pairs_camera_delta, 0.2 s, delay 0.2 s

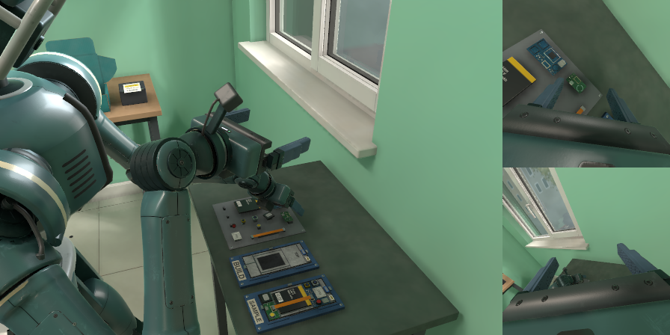R 31 -58 639, 65 -27 71, 74 43 -51, 110. L 98 112 1149, 51 47 72, 76 15 -63, 81. Base. Camera 757, -3 -85 -53

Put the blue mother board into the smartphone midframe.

R: position x=+0 y=+0 z=+0 rotation rx=+0.0 ry=+0.0 rz=+0.0 | L: position x=-21 y=-30 z=+65 rotation rx=+15.0 ry=+22.0 rz=+5.3
